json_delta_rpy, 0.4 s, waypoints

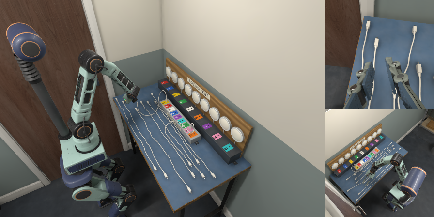R 378 290 114, -1 69 -72, 93 28 25, 24. Base. Camera 117 -855 1024, 32 67 -66, 89 -46 -4

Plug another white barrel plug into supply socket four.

{"arm": {"position": {"x": -15.3, "y": 45.1, "z": -38.9}, "rotation": {"roll": 4.8, "pitch": 16.9, "yaw": -15.8}}, "base": {"forward": 0.0, "left": -0.1, "turn_left": 0.0}}
